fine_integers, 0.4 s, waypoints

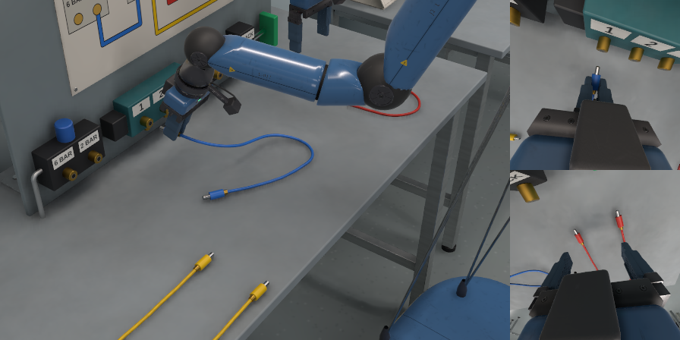R 564 11 121, 0 0 -100, 0 -100 0, 94. L 573 440 93, 38 6 -92, 16 -99 0, 14. Base. Camera -362 1274 955, 52 -60 -61, -76 -65 -1
56388,1089,12134,31414,-1,-5,9400,57280,44044,9343,-30368,-2502,-6106,1408,0,0,0

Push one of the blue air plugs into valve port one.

56368,1086,12163,31414,-1,-3,9400,57889,44563,9343,-30609,-1241,-6143,0,58,3,0
